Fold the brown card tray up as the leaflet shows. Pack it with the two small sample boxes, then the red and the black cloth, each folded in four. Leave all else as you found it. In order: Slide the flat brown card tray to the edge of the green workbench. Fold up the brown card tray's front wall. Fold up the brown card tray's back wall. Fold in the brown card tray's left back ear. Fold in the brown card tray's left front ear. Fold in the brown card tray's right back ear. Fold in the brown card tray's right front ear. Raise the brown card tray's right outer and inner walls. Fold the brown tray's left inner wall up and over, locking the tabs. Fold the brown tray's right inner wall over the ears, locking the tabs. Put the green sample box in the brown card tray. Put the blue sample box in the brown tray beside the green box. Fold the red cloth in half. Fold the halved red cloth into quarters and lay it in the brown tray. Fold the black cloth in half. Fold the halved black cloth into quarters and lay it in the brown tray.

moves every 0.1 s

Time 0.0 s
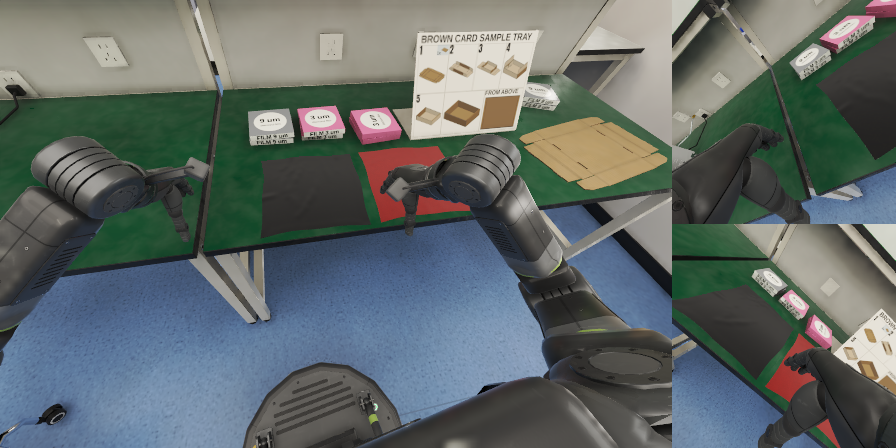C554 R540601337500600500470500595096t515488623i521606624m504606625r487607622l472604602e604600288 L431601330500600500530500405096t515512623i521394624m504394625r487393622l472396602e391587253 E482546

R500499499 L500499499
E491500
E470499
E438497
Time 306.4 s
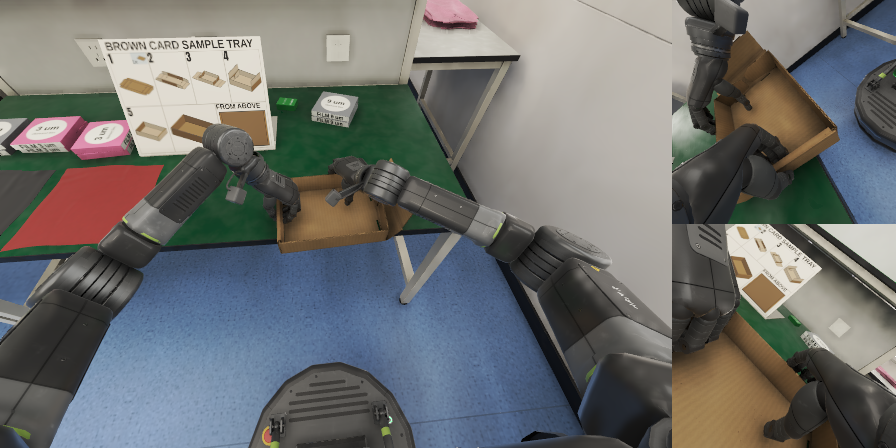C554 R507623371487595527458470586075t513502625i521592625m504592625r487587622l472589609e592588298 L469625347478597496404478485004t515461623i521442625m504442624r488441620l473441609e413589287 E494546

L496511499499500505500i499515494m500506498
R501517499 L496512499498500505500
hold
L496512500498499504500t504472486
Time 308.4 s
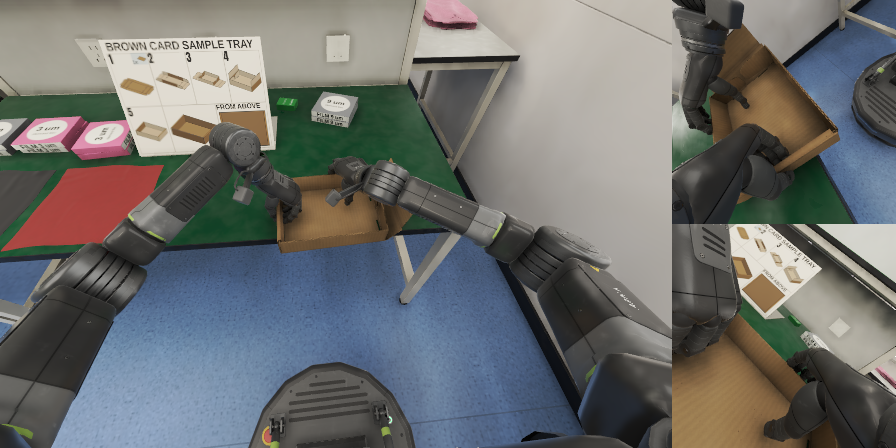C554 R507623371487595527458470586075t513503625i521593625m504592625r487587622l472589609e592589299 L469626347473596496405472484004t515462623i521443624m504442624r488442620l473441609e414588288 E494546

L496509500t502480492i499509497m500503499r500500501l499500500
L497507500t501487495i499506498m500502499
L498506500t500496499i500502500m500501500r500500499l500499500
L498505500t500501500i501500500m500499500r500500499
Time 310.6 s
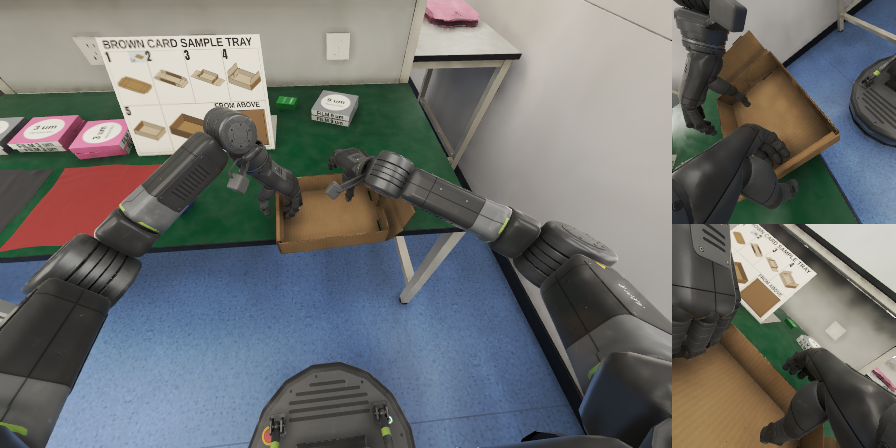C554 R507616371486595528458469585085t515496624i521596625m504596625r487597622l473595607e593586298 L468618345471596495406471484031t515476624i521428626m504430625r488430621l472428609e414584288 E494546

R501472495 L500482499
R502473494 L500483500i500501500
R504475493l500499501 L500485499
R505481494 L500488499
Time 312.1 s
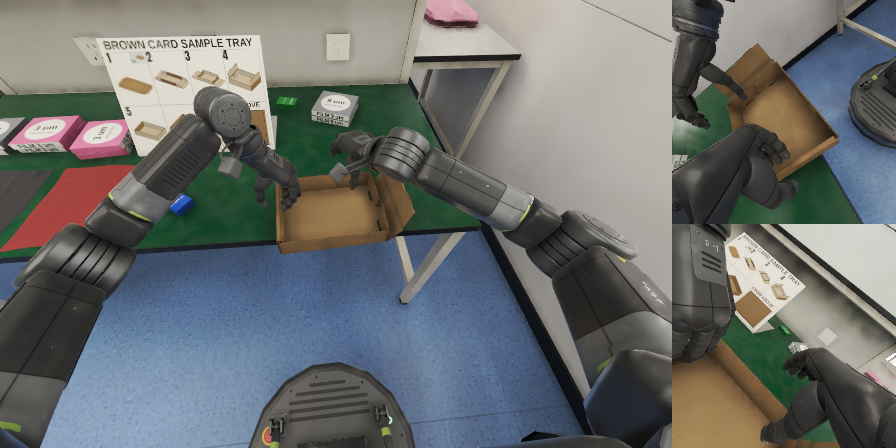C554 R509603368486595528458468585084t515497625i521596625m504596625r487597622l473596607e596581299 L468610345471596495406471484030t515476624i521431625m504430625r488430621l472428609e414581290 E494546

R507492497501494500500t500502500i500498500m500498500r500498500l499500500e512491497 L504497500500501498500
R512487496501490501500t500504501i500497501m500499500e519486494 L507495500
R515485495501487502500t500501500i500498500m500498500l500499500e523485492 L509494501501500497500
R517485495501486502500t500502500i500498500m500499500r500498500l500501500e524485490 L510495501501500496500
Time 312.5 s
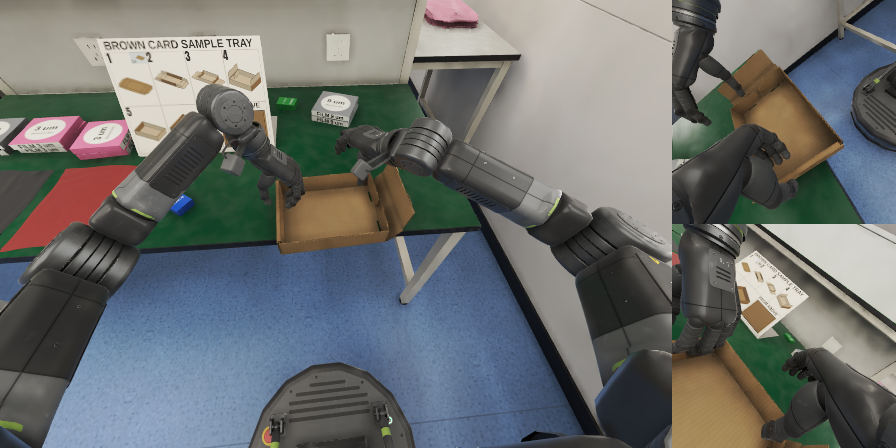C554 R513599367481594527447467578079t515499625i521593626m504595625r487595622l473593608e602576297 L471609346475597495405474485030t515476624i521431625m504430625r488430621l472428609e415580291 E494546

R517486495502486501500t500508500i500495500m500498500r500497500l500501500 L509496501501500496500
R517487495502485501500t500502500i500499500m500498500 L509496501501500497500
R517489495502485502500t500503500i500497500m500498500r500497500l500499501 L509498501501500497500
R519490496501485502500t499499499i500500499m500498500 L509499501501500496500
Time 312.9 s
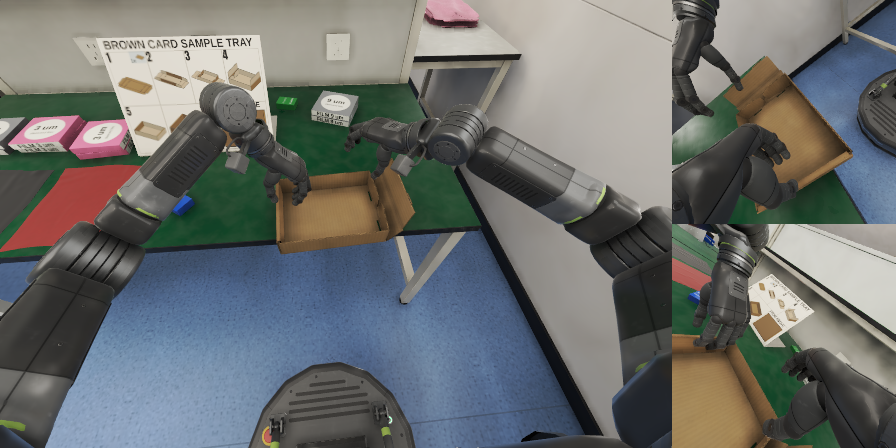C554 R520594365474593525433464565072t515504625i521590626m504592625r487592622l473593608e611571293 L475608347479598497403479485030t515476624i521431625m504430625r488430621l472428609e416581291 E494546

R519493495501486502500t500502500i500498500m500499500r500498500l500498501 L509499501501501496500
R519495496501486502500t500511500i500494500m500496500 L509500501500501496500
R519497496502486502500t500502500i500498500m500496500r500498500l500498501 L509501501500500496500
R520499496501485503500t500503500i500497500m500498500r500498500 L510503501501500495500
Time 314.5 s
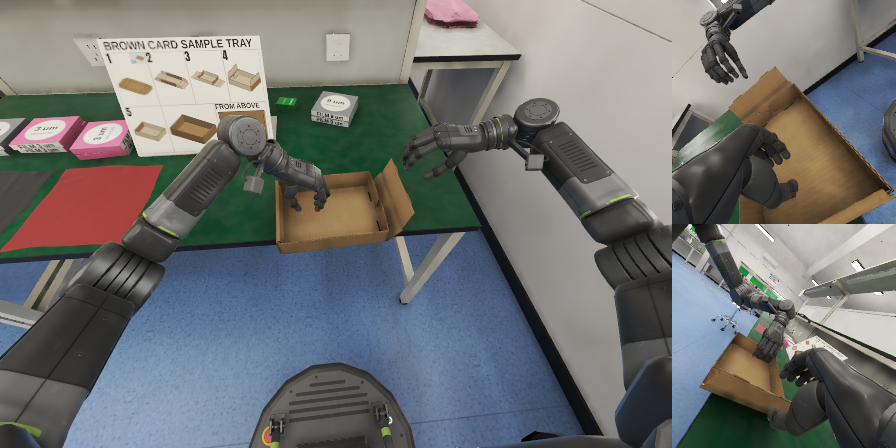C554 R552598360447585500415447500048t515517624i521578625m504582626r487581622l473583609e613575288 L486617349499600499401499485030t515476624i521431625m504430625r488430621l472428609e420590288 E494546

R510517497500491503500t500496500i500501500m500497500r500499500l500498500 L500510499
R509522497499492502500l500499500 L500510499
R507524497499492501500t500498500m500498500r500498500l500499500 L500510499501500499500
R504523498500493501500 L500511499501500498500
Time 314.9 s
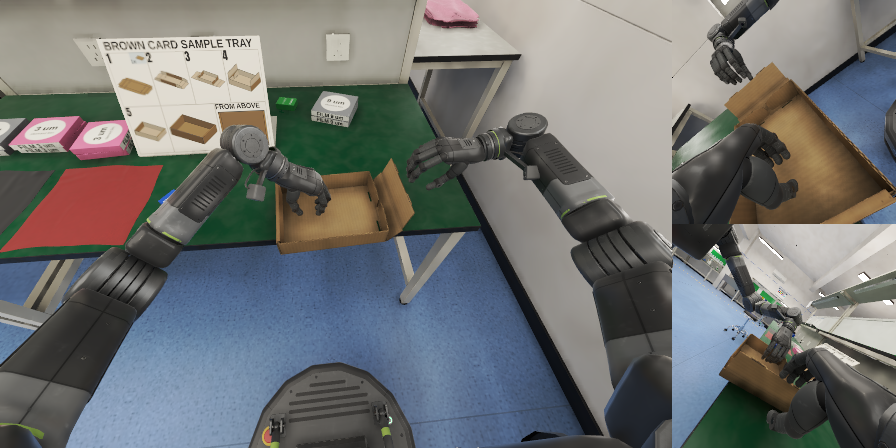C554 R555606359445583493417444491049t515515624i521579625m504579626r487580622l473581609e608578292 L487622349500600500401500485030t515476624i521431625m504430625r488430621l472428609e420592287 E494546

R500521498500494501500 L500511499
R495515498500496501500 L499509499500500499500
R491509498 L500506499500500499500
R493504498 L499504499
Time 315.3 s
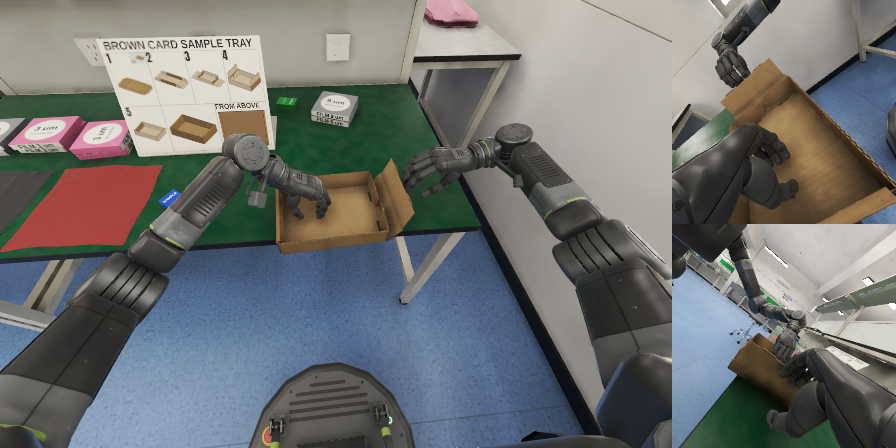C554 R554612359444582491419443487048t515515624i521579625m504579626r487579622l473581609e604580294 L487626349502600500401502485030t515476624i521431625m504430625r488430621l472428609e421594286 E494546

R496500498
L499499499
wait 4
L499498499
R498498499
hold
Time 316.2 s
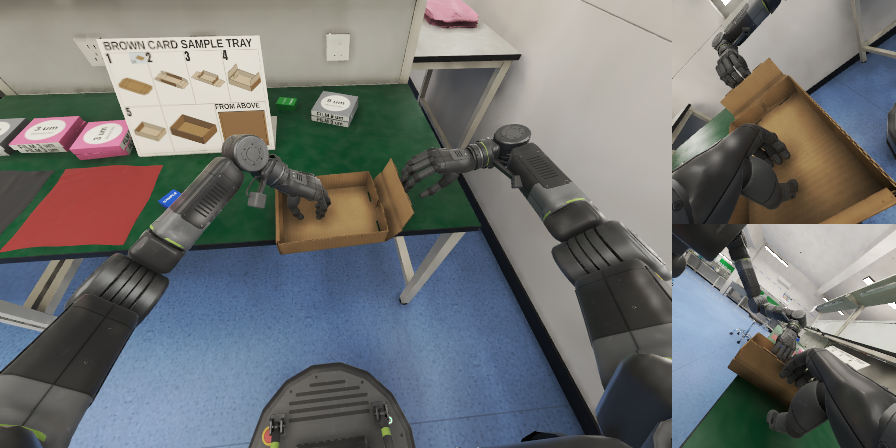C554 R553612359444582491419443487048t515515624i521579625m504578626r487579622l473581609e604581294 L487626349502600500401502485030t515476624i521431625m504430625r488430621l472428609e421594285 E494546

hold
hold
L499500499
L499504499
L499508499
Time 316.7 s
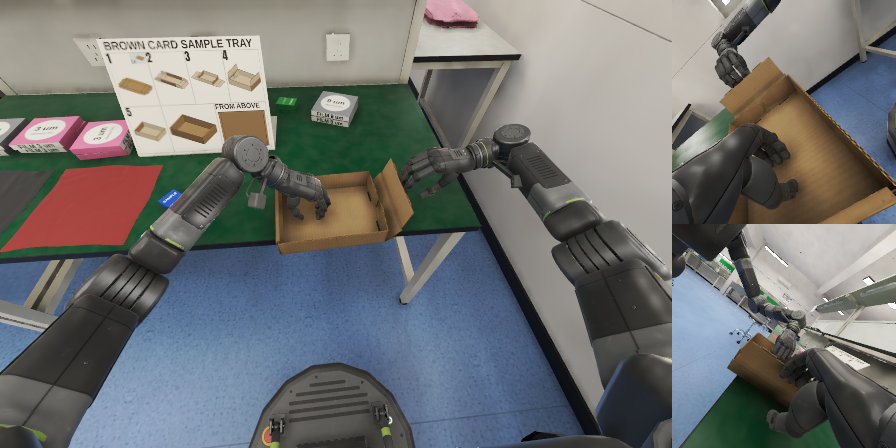C554 R553612359444582491419443487048t515515624i521579625m504578626r487579622l473581609e603581294 L487627349502600500401502485030t515476624i521431625m504430625r488430621l472428609e421594285 E494546

L500509499
L500510499
L499512499
L499513498
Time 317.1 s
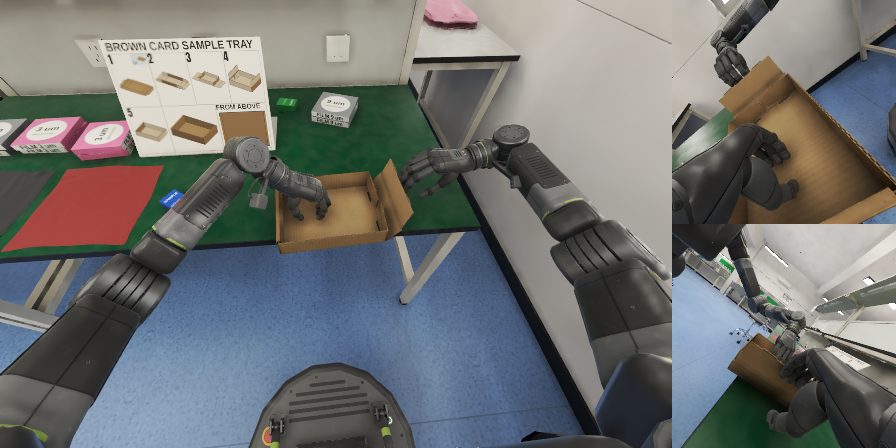C554 R553612359444582491419443487048t515515624i521579625m504578626r487579622l473581609e603581295 L487627350502600500401502484031t516476624i521430625m504430625r488430621l472428609e421594286 E494546

L499513498
Lt499501501
Lt500496500i500503500m500501500
Lt500492499i500505499m500503499
hold
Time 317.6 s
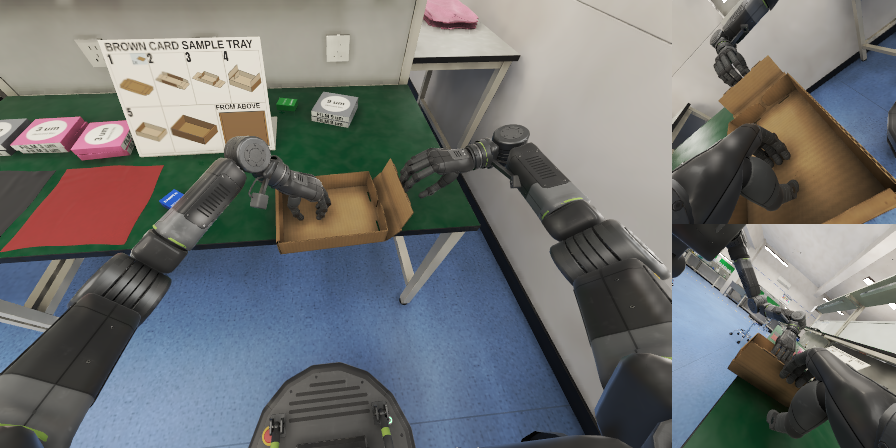C554 R553612359444582491419443487048t515515624i521579625m504579626r487579622l473581609e603581295 L487627350501600500401501484030t516477624i521431625m504432625r488430621l472428609e421594287 E494546

Li500504499m500501500
Lt500494499i500499500
Rm499500499 Lt499501501i500495501m500497501
R498500500 Li500495501
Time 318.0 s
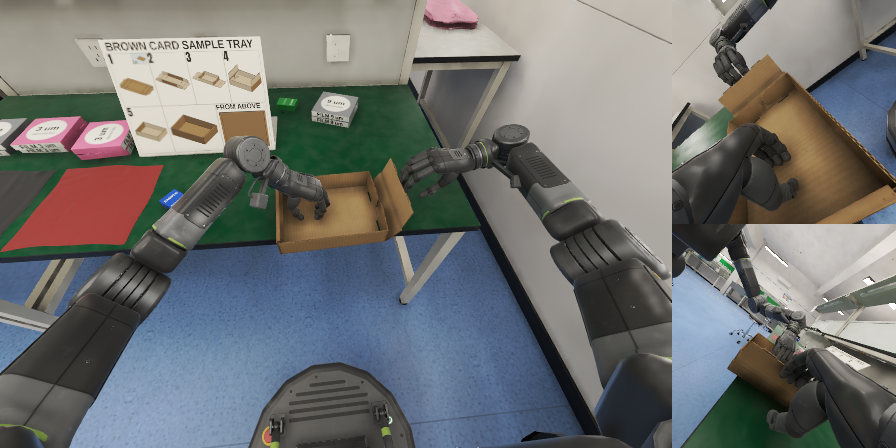C554 R553612359444582491419443487048t515515624i521579625m504578625r487579622l473581609e603581295 L487627350501600500401501484027t516475623i521434625m504432625r488430621l472428609e421594287 E494546

R496500501t500499500m500501500r500501500 Lt498502502i500495501m500497501
R494499501 Li500495501m500497501
R492499501500500499500
R492499500 Lt498500501i500499500m500500499
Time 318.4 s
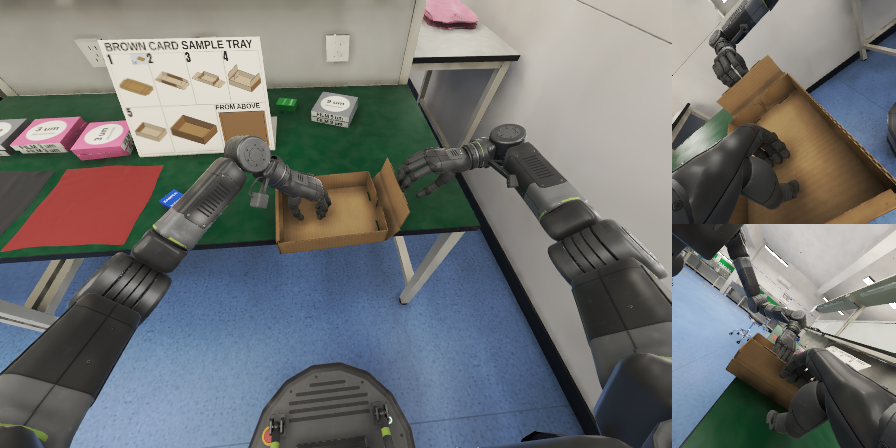C554 R551612360444583491418444487049t515515624i521579625m504579625r487580622l473581609e602581296 L487627350501600500401501484033t516477625i521429626m504429626r488430621l472428609e421594287 E494546

R492499500 Li500502500m500501500
R493498499e502498500 Lm500501500
R493497499e503497500
R494496499 Lt498499500
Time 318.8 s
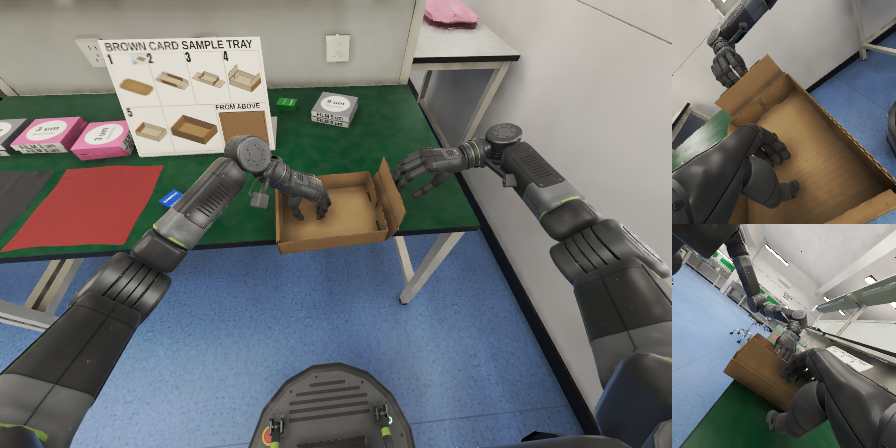C554 R549612359445583491418444487049t515515624i521579625m504579625r487580622l473581609e603580296 L487627350501600500401501484031t516477625i521431626m504430626r488430621l472428609e421594287 E494546

R494496499 Lt497499500
R494496499
R493496499
R493497500
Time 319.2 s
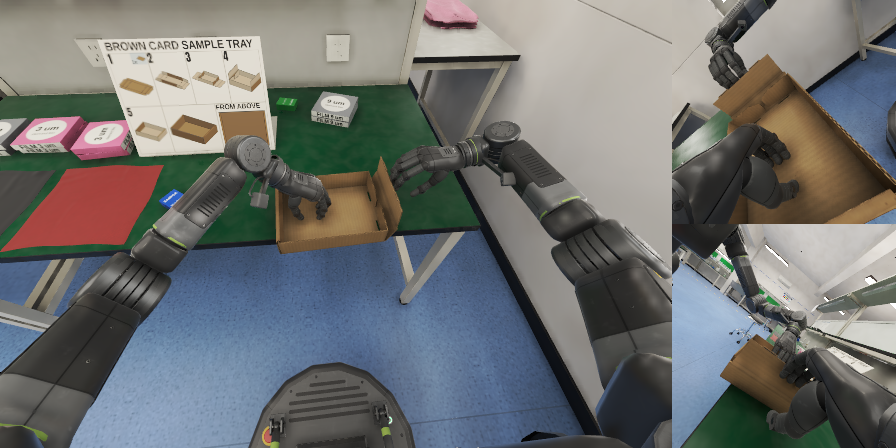C554 R546610359445583491418444487049t515515624i521579625m504579625r487580622l473581609e603580295 L487627350501600500401501484031t515477625i521431626m504430626r488430621l472428609e421594287 E494546

R493497499
R493498499
R493498499
R493498499 Lt497499500
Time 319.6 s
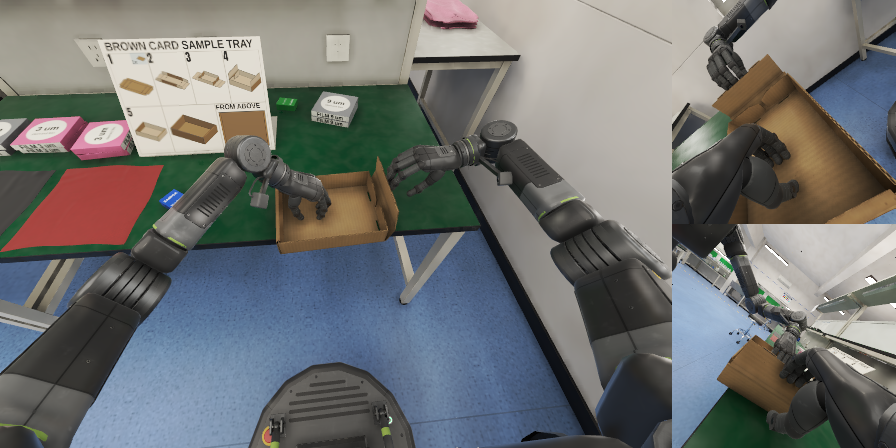C554 R544610359445583491418444487049t515515624i521579625m504579625r487580622l473581609e603581295 L487627350501600500401501484031t515477625i521431626m504430626r488430621l472428609e421594287 E494546

R492498499
R492499499 Lt497498500
R493499500
R493499499
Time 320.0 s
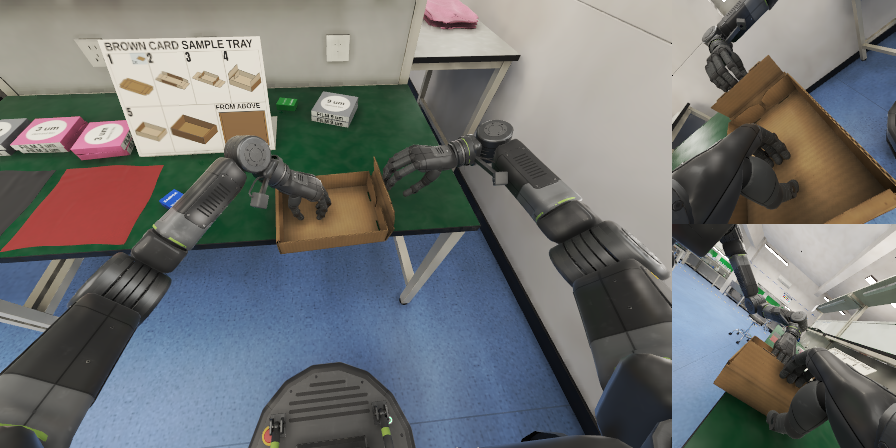C554 R542610358445583491418444487049t515515624i521579625m504579625r487580622l473581609e603581295 L487627350501600500401501484031t515476625i521431626m504430626r488430621l472428609e421594287 E494546

R493499499
R492499499
R493499499m500501501 Li500500499
R493499499
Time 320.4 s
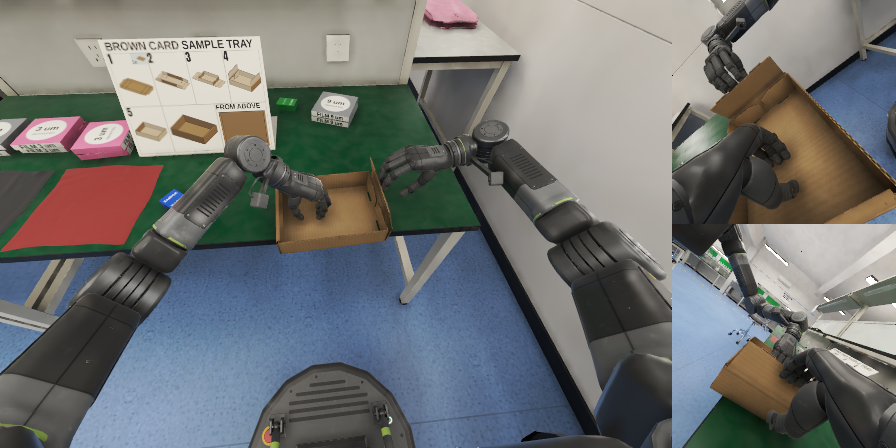C554 R539609358445583491418444487049t515515624i521579625m504579626r487580622l473581609e603582295 L487627350501600500401501484031t515476625i521431625m504430626r488430621l472428609e421594287 E494546

R493500499
R492500499m500501500
R492500499 Lt496498500i500500501
R493500499500500499500
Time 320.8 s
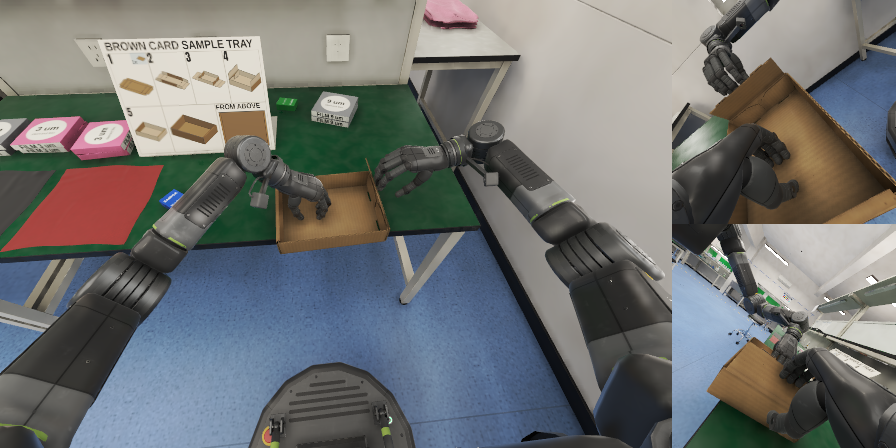C554 R537609357445583491418444487049t515515624i521578625m504579626r487580622l473581609e602582295 L487627350501600500401501484031t515476625i521430625m504430626r488430621l472428609e421594287 E494546

R493500500 Lt496498499
R493500500
R493501499i500501500
R493501499501500499500
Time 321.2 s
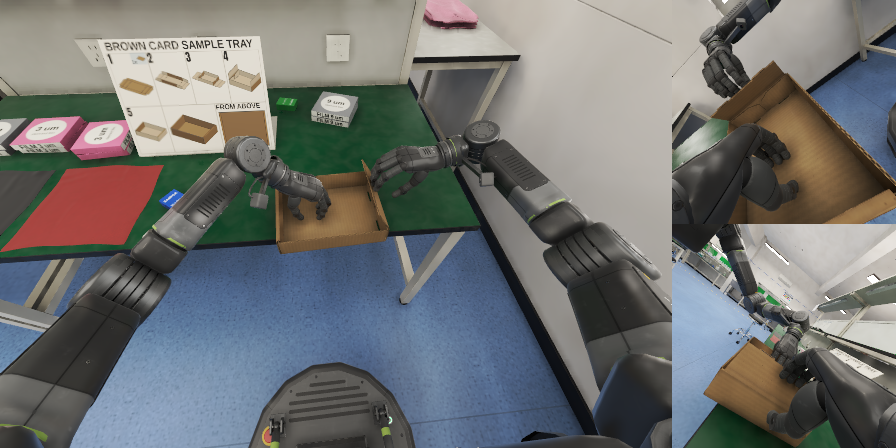C554 R534610357445583491418444487049t515515624i521578625m504579626r487580622l473581609e602583295 L487627350502600500401502484031t515477624i521431626m504431625r488430621l472428609e421594287 E494546

R493502499m500501499 Lt497497500i500499500
R492502499i501502500
R492502499500500499500i501503500 Lt496496501
R492502499500499498500
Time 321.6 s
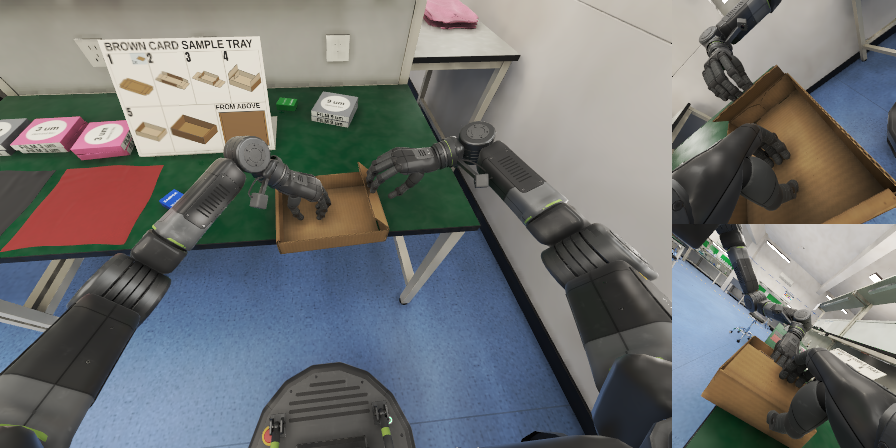C554 R532610357446584492417446487049t515515624i521577625m504580625r487580622l473581609e601583295 L487627350501600500401501484031t515476624i521430626m504430626r488430621l472428609e421594287 E494546

R492502499500499496500i500505501m500500501
R492503499500500495500 L499514498
R493504499501500495500
R493504499501500495500i500504500 Lt497497499
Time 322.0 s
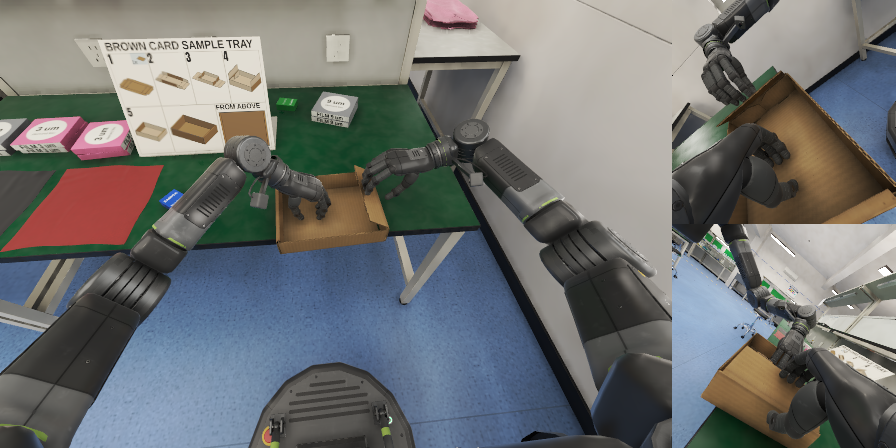C554 R530612356451587492414450486050t515515624i521579626m504579625r487580622l473581609e601583296 L487627350501600500401501484030t515476625i521430626m504430626r488430621l472428609e421594287 E494546

R493505499501500495500i500503500
R493505499501500495500
R494506500501500493500m500501500e501494503
R495506500501500492500i500498500
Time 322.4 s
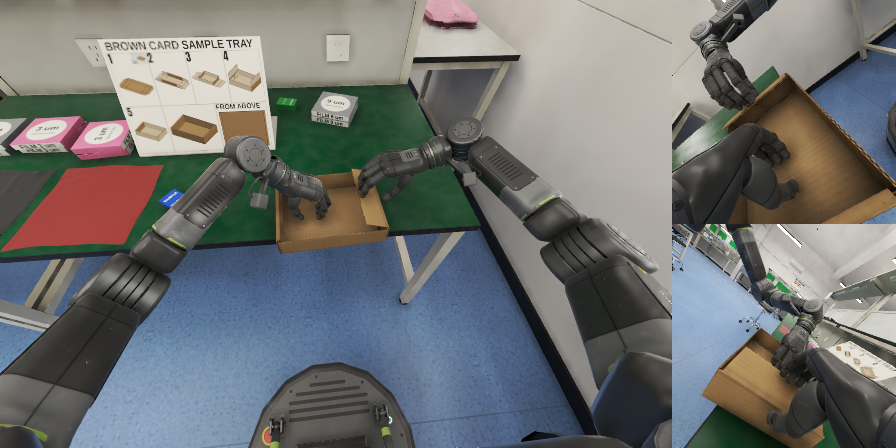C554 R528613356458590493411457485050t515514624i521582626m504578625r487580622l473581609e601581297 L487627350501600500401501484030t515476624i521430626m504430625r488430621l472428609e421594287 E494546

R495506500501500490500
R495506500502500489500i500497500m500502501 Li500501500
R495505500502500488500m500501501
R496506499502500487500
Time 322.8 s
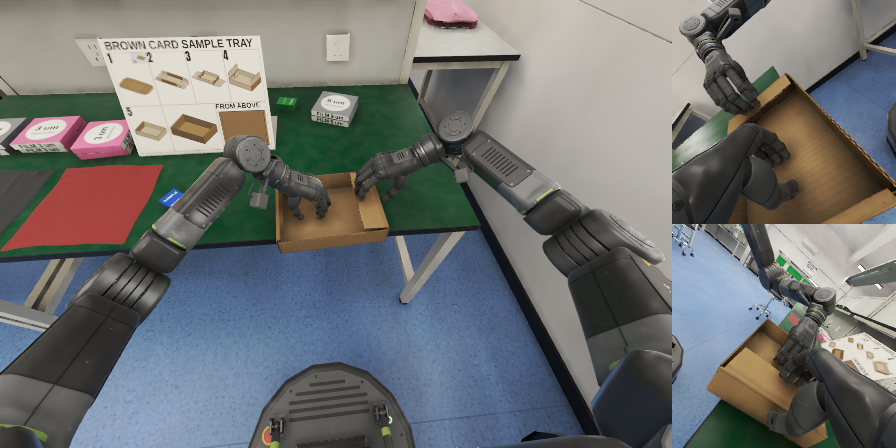C554 R527615356471596496406471485049t515514624i521579626m504578625r487580622l473581609e600579299 L487627350501600500401501484030t515476624i521430626m504430625r488430621l472428609e421594287 E494546

R495506499502500487500t500501500m500501501r500498500l500498500
R495507500502500486500t500506499i500497499m500499500
R496506500502500486500t501513499i500494499m500497500r500497500l500498500
R497506500502500486500t501520496i499490498m500495499
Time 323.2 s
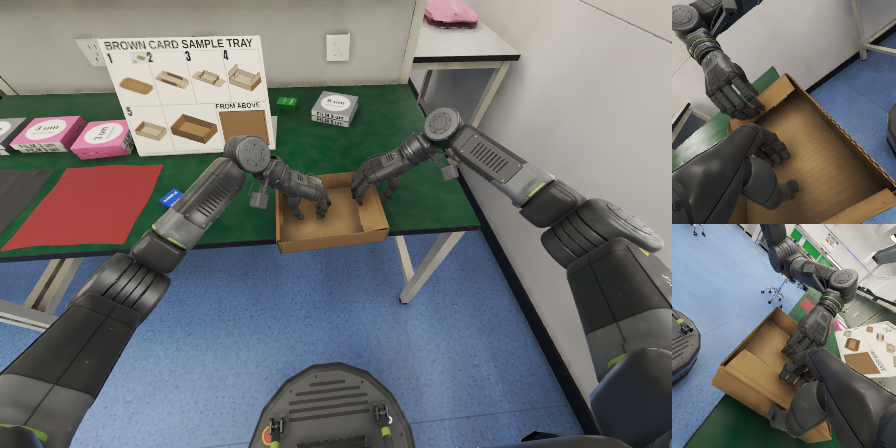C554 R527618356490599498402489484040t515521624i521575625m504577625r487577622l472579609e599575301 L487627350501600500401501484030t515476624i521430626m504430625r488430621l472428609e421594287 E494546

R498506500502500487500t502525494i499487498m500493499r500494500l500495500
R497507500502500489500t502520495i500490499
R497508500501500490500t501517496i500491499m500494499r500494500l500494500 Lt498497501
R497508499501500491500t501513497i500494499m500497500l500496500
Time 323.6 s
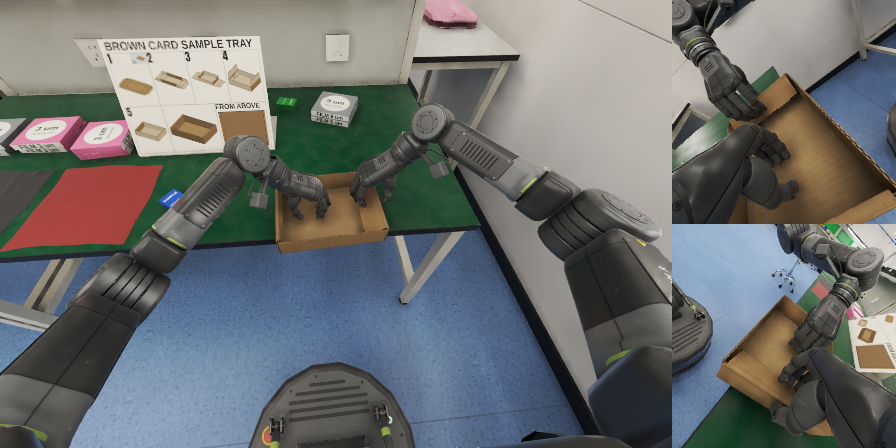C554 R527620356504600501401505485029t516526623i521569625m504571624r487571622l472573609e596573303 L487627350501600500401501484030t515476625i521431626m504431625r488430621l472428609e421594287 E494546

R497509499501500492500t500510498i500496499m500499500
R498509499501499493500t500509499i500498500
R498509500500499494500
R498508500500499495500t501512498i500497500m500497500r500497500l500497500e496496503 Li500499500
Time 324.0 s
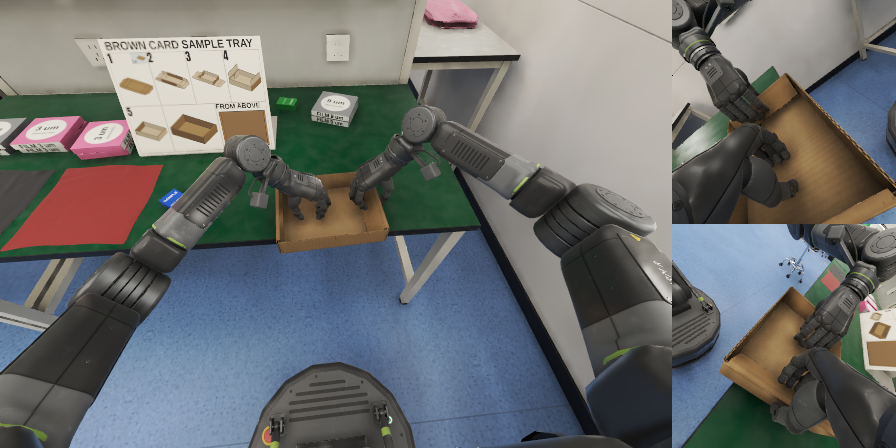C554 R527622356514599502402514484028t515526623i521568624m504570624r487570622l472571609e595572305 L487626350501600500401501484030t515475625i521431625m504431626r488430621l472428609e421594287 E494546

R499506500500500496500t501510498r500496500l500496500 Lt498497499
R499504500t501508499i500498500 Lt498498499
Rt501505499i500501500m500500501
Rt500502500i500502501m500501501
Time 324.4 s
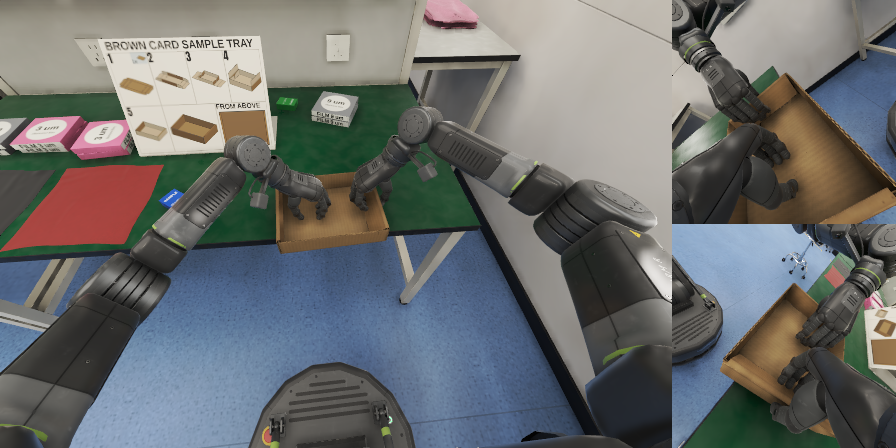C554 R528622356516599503403517484027t515526624i521567624m504569625r487566622l472568609e594570305 L487627350501600500401501484030t515476624i521430625m504431625r488430621l472428609e421594287 E494546

Rt500501500i500503501
Rt500501500m500501500
Rt501500500i500501500
hold
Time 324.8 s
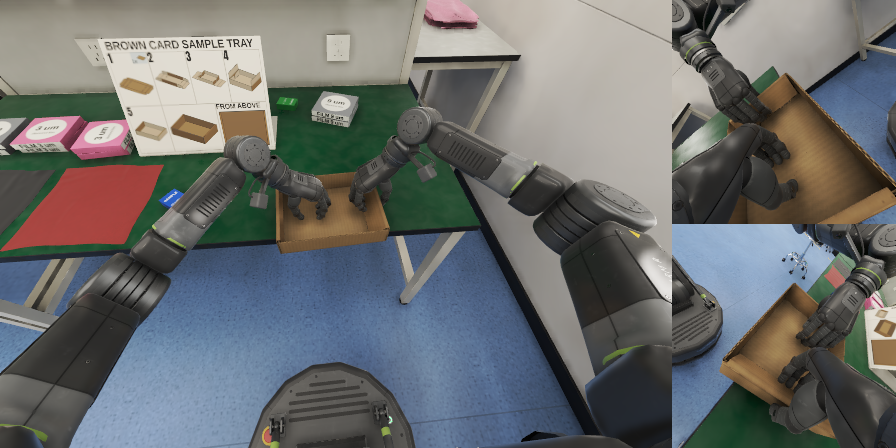C554 R527623356516599503403516484031t516524624i521570625m504570625r487566622l472568609e594570305 L487627350501600500401501484030t515476624i521430625m504431625r488430621l472428609e421594287 E494546

Ri500501500
Rt500501500 Li500501500
Rt500504499i500499500
R501503500500500499500t500506499i500497500m500499500r500499500 Lm500499500
R501505500 Lt498498501
R502506500500500498500t500506499m500498500l500499500
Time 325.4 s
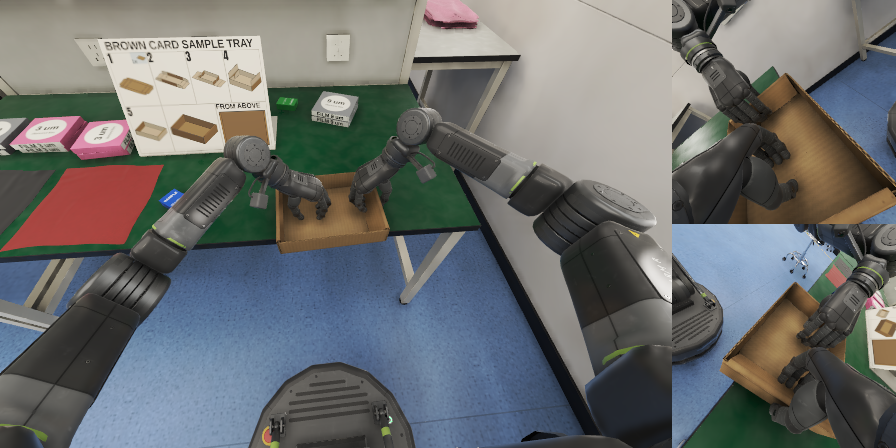C554 R528623356517599503403517484029t516525624i521569625m504570625r487566622l472568609e594570305 L487627350501600500401501484030t515476624i521430625m504430625r488430621l472428609e421594287 E494546

R502506500t500507499i500497499m500497500r500499500
R501506500t500508498i500496499r500498500l500499500 Lt499499500m500501500
R501505500499500499500t501509498i500496499m500497499l500499500 Li500499500
R501505500t501510498i500496499r500498499l500499500
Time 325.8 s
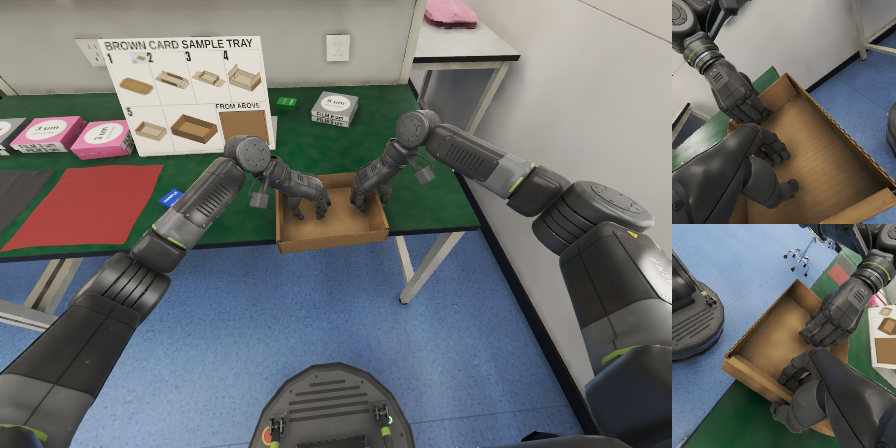C554 R528624356518598503403519484023t515528623i521566624m504567625r487564621l472567609e594571305 L487627350501600500401501484030t515476624i521431625m504430625r488430621l472428609e421594287 E494546

R501504500500500499500t501510498m500498500r500498499l500499500
Rt501511498i500496500
R502504500t501512497i500495500m500497500
Rt501514496i500494499m500496499l500499500
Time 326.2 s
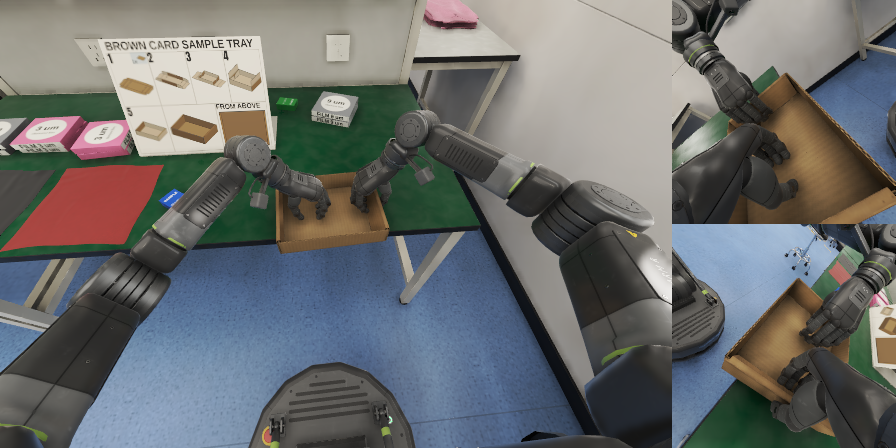C554 R528624356519598504403519484022t515528624i521565625m504567625r487564621l472566609e594571306 L487627350501600500401501484030t515475624i521430625m504431625r488430621l472428609e421594287 E494546

R503504500499500500500t501516496i500493498m500495499l500498500 Lt498500501
R503503501499500502500
R504502501499500504500t502518495i500492498m500494498
R504502501499500505500
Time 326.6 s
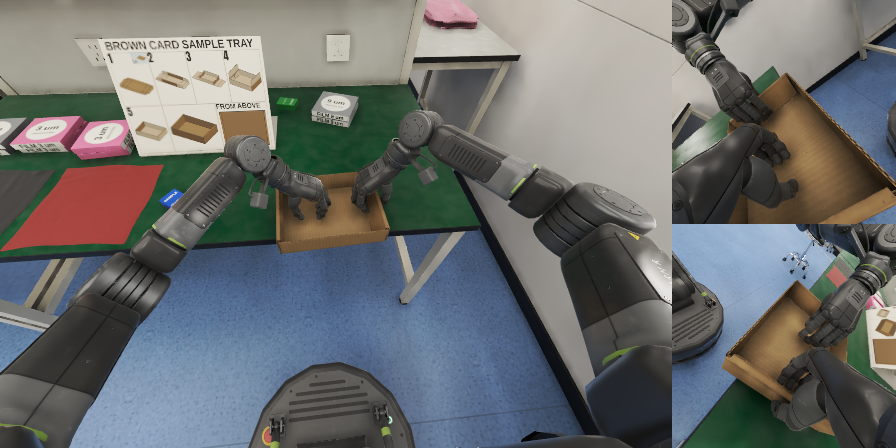C554 R529624356515599503403516484021t516530624i521566625m504567625r487564621l472564609e595571305 L487627350501600500401501484030t515475625i521430625m504431625r488430621l472428609e422594287 E494546

R504502501498500505500t502519494i499489497m500492498r501497500
R503501500498500505500
R503500500499501505500t502520493i499487496m500492497r501496499l501499500
R503500500499501505500
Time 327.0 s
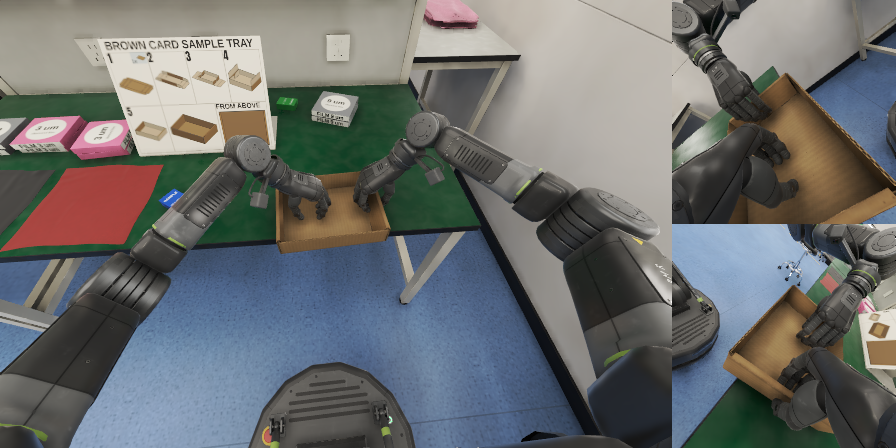C554 R529624356509600502402509484019t515532623i521565625m504566625r488564622l472563609e596572304 L487627350501600500401501484030t515476625i521430625m504431625r488430621l472428609e421594287 E494546

R503500501499500505500t502522492i500486496m501491496r500495498
R503499501499500506500 Lt499500500
R504499501499500506500t503523492i500485496m501491497l500499500
R504499501499501506500t503524491i499484495m500490497 Lt499501500
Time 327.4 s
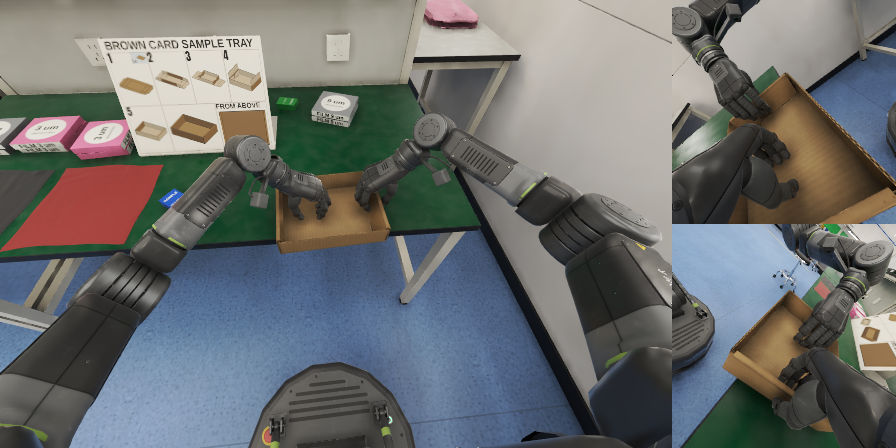C554 R530624356501600501401501483017t516533623i521565625m505565625r488564621l473562609e598574302 L487627350501600500401501484030t515476624i521430625m504431625r488430621l472428609e421594287 E494546

R504498501499501505500t503525490i499483494
R504498501499501505500t503526489i499481493m500489496r500494498l500499500
R503498501499500504500
R503498501
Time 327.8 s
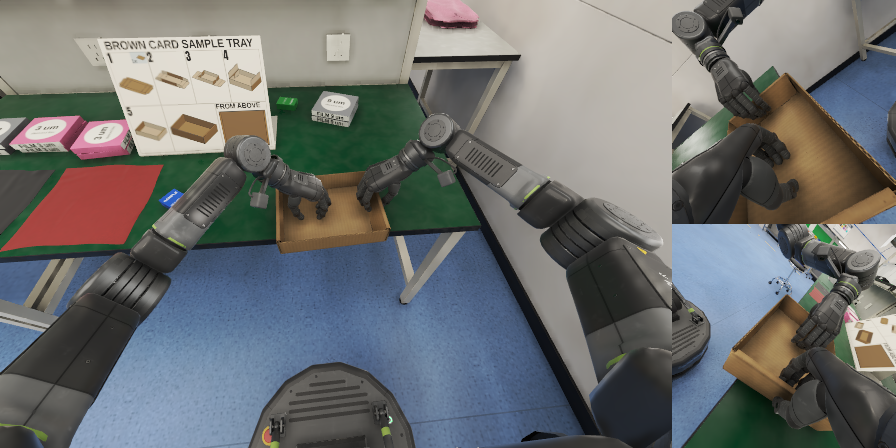C554 R530624356496600499402496483016t516534623i521565625m504565625r487564621l473561609e599575301 L487627350501600500401501484030t516476624i521430625m504431625r488430621l472428609e422594286 E494546

Ri499481493m500488495r501494498l500499500 Lm500499500
R502498500500501501500
hold
hold
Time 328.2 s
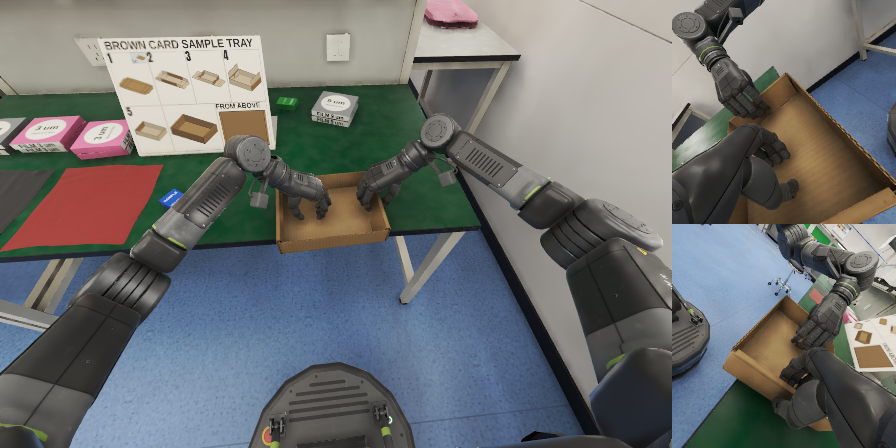C554 R530624356495600499402495483015t515534623i521565625m504565625r488564621l473561609e599575301 L487627350501600500401501485031t516476624i521430625m504430625r488430621l472428609e422594286 E494546

Lt498501501
R502498501
hold
Rt503520492i499485495m501490496r500495499
Rt501508498i500494499m500496499r500498500
R501498501t500499500i500501500m500501500r500501500
R500498500t500499500i500501500l500502500
R499499500t500499500i500501500m500501500r500501499
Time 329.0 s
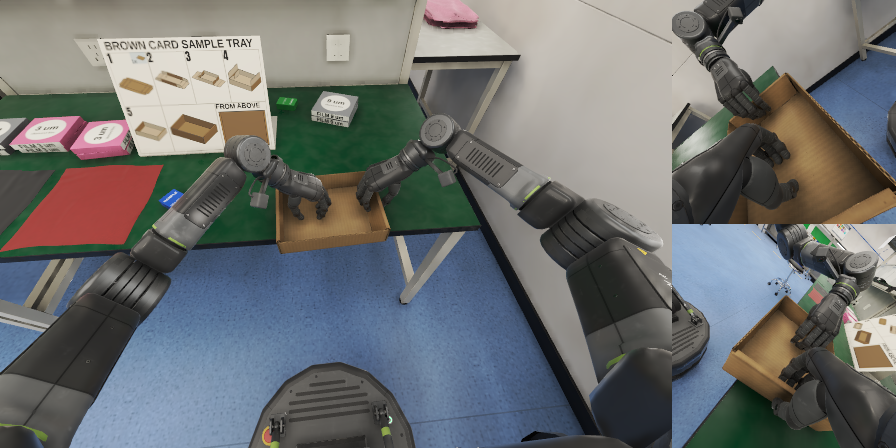C554 R530623356495600499401495484021t515532624i521567626m504567626r487566622l473561609e598575301 L487627350501600500401501484031t515476624i521430625m504430625r488430621l472428609e421594287 E494546

R498500500501500497500 Lt498501501
R498501501501500493500m500499499
R497502500501501491500t500501499i500499499
R496503500501501491500
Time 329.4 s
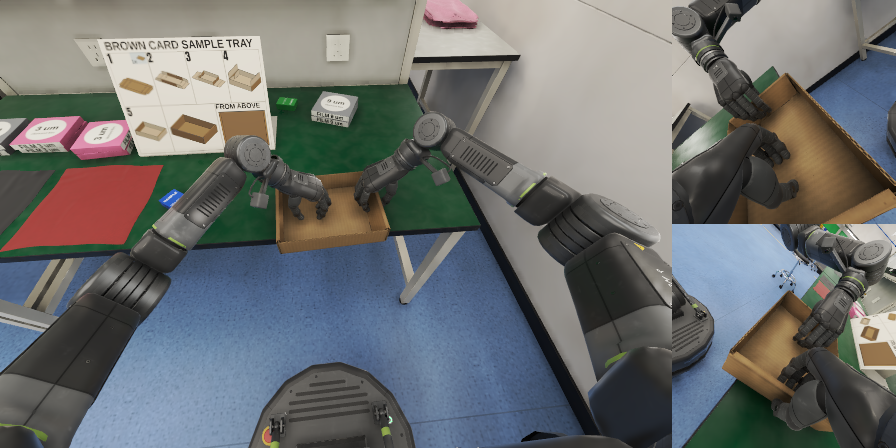C554 R529624356503600500401503484022t515531623i521567625m504567625r487566621l473562609e597574302 L487627350501600500401501484031t515476625i521430625m504430625r488430621l472428609e421594287 E494546

R496503500501500491500i500499499
R497503500501500491500t500498501r500500501l500505500
R497503500501500491500t500504500i500498500r500497501l500502500 Lt499501501
R497503500502500491500t501510498i500495500m501498500
